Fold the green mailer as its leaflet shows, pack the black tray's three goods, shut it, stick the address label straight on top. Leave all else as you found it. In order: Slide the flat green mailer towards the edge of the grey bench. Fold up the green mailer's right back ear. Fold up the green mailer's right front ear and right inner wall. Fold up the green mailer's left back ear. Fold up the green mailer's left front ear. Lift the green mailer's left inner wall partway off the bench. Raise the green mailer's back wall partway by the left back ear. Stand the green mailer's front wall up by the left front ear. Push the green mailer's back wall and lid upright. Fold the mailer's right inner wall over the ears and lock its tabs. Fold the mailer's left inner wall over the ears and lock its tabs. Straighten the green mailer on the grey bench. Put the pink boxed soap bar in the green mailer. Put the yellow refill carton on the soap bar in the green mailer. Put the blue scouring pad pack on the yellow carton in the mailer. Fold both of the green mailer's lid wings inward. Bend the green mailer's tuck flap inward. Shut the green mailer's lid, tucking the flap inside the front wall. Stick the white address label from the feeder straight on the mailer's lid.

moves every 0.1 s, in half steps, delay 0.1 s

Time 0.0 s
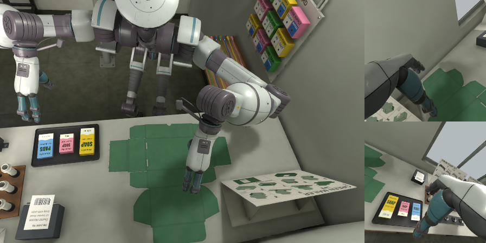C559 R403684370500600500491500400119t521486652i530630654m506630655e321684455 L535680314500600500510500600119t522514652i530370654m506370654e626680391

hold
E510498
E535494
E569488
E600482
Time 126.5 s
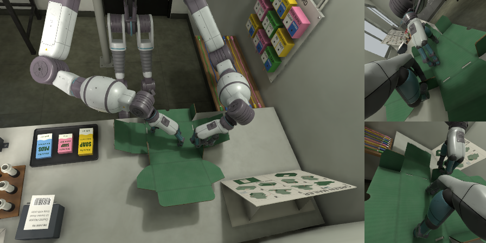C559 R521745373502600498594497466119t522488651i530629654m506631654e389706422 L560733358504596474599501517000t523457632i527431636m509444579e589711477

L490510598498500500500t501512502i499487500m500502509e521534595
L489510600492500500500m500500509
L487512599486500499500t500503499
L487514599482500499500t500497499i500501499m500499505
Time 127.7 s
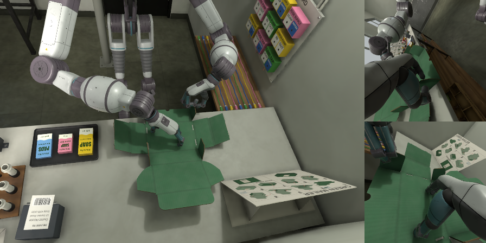C559 R521745374502600498594497466119t521488651i530629654m505631654e389706422 L553738411507590457599501517012t524465633i526418635m509446593e597721538

Rm498501501
hold
hold
hold
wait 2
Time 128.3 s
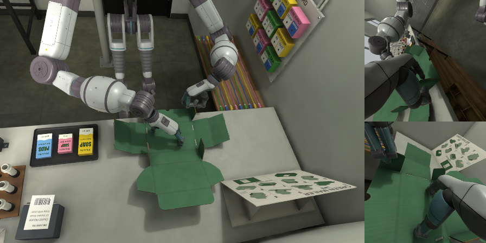C559 R521745373502600498594497466119t522488651i530629654m506631654e389706422 L553738411506590458599501517013t524465633i526418635m509446593e597721538

L502502500t500497500i500503500
L502502502500498500500t500495500i500505500
hold
Li500505500
L501504496i501505500
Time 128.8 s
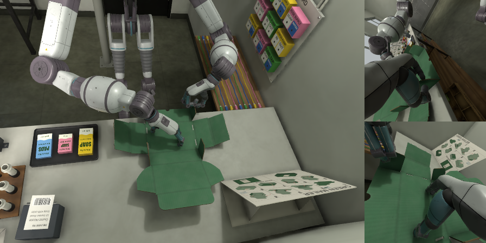C559 R521745374502600498594497466119t522488651i530629654m506631654e389706422 L553738412507590458598501518007t524461633i526422635m509446593e597721539

Li501505500
Lt500498500i501505500
Lt500496500i500505500
Lt500496500i500505500
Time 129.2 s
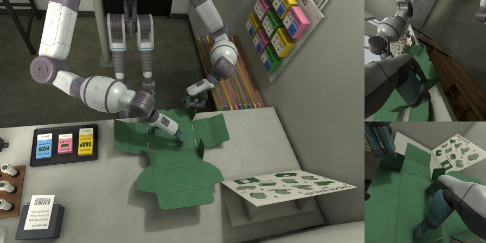C559 R521745373502600498594497466119t522488651i530629654m506631654e389706422 L553738412507590458598501518003t524460633i527428635m509446593e596721539

L501502494502500500500t500496500i500505500
L502498488506500501500t500496500
L501492482510500502500t500496500
L505486472514500503500t500499499i500502499
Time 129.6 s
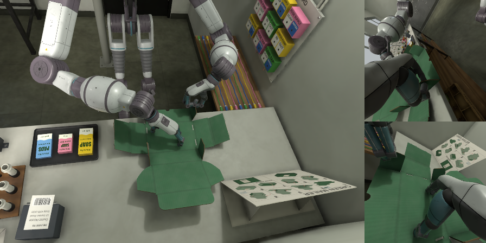C559 R521745374502600498594497466119t522488651i530629654m506631654e389706422 L553738411507591459598501518000t524455633i528434636m509446593e597721537

Rm498500501 L506484467518500503500t500496497i501505497m500500497
L508486459524500504500t501493496i502508495m500501496
L507488451526500505500t501492496i502509495m500501496
L508490445526500503500t501491496i502509495m500500496
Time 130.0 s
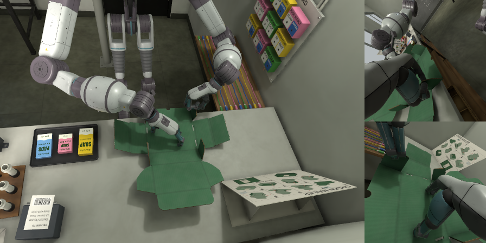C559 R521745373502600498594497466119t522489651i530629654m505631654e389706422 L554735406504596471598501518000t524454633i528435635m509446591e599719524

Rm501499501 L509494443526500503500m500500496
L511502443528498503500m500500496
Rm502498501 L511510443528498503500m500500496
L508520445528500503500m500500496
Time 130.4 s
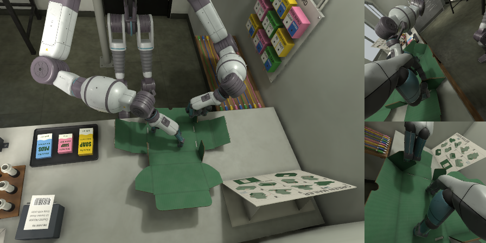C559 R521745373502600498594498465119t523491651i530629654m504632654e390706422 L555733396502599490598500518000t525454633i530435635m509446586e598715504

Rm502497502 L510528447526500503500
Rm502496502 L509534453526500503500m500500497
R497522504m502496502 L507534461522500502500
R500486502m503495502 L504526476512500500500m500499498
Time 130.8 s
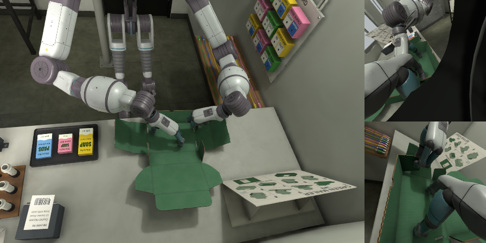C559 R521745373502600498593498464119t523491651i530629654m504633654e390706422 L557737387498599510598500518000t524454632i530435634m509446581e594712487

R500444500t500510504i500498501m502494501e502470478
R502406498502504502500t497512502i500495501m500493499e504458470 L500506500500500500500m500498498e492504500
R502396500502510502500t497508501i500492501m499493499e506460471
R500408502502514500500t498501499i500491500m499492499e509470475
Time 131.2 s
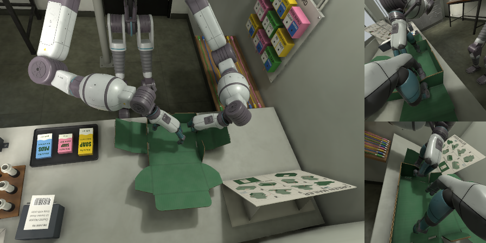C559 R521734373501600499593499463108t523498654i530626655m506626655e390701418 L557739383497599516598500518000t524453632i530435635m509445579e592711482

R499414504502514500500t499501499i500490500m500491500
R500448535502516500500t499499500i500501500m500501500
R500486567500522500500t500516500i500494501m500496500
R496506585500524502500t500501500i500499500m500498500
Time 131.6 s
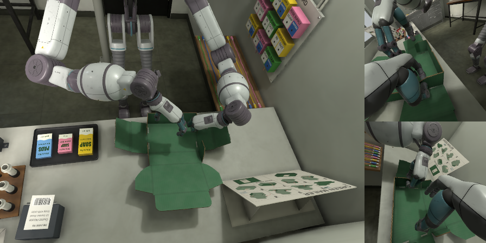C559 R521716376501600500588500453095t521501653i530616655m506618655e391697414 L557739384497599516598500518000t524453632i530435635m509444578e592712482

R495504580500520502500t500500499m500495500
R499502551500512500500i500499499m500496500
Rt500499500i500501500m500499500
Rt501514501i500492501m500495500
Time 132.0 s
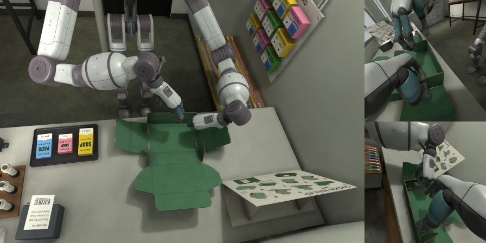C559 R520717391501600499581499441090t521504653i530614655m506614655e390702419 L557739384497599516598500518000t524453632i530435634m509444578e592712482

R500504498t500499500i500498500m500499500
R500504500t500497500
Lt503491496
R500504502
